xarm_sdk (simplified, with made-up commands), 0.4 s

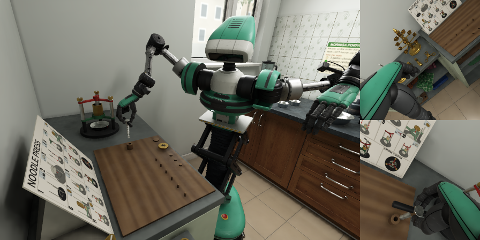R 461 -334 170, 0 0 -100, 81 -59 0, 18, tips 15 31 124, 24 63 125, 6 63 125, -10 41 57, -22 41 51. L 322 412 321, 1 0 -100, -87 50 -1, 96, tips 15 12 123, 21 -106 124, 4 -106 125, -13 -107 122, -28 -104 102. Base. Camera 1003 339 539, -77 -51 -39, -57 82 5
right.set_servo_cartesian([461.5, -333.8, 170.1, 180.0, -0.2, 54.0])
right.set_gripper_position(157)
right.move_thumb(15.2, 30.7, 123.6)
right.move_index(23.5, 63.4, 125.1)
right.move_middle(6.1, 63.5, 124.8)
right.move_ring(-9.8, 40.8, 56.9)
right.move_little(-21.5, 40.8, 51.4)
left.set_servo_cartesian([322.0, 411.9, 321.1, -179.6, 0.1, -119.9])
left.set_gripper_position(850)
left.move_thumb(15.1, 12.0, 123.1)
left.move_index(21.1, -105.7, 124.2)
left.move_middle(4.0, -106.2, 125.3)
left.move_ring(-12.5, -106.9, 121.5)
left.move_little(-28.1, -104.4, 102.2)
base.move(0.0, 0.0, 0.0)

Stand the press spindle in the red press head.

right.set_servo_cartesian([452.6, -412.0, 238.0, 180.0, -0.1, 68.5])
right.set_gripper_position(24)
right.move_thumb(16.5, 49.7, 117.4)
right.move_index(22.1, 53.1, 121.4)
right.move_middle(5.5, 55.2, 121.1)
right.move_ring(-10.0, 43.0, 55.8)
right.move_little(-21.6, 42.0, 51.2)
left.set_servo_cartesian([321.9, 411.5, 321.3, -179.6, 0.2, -119.9])
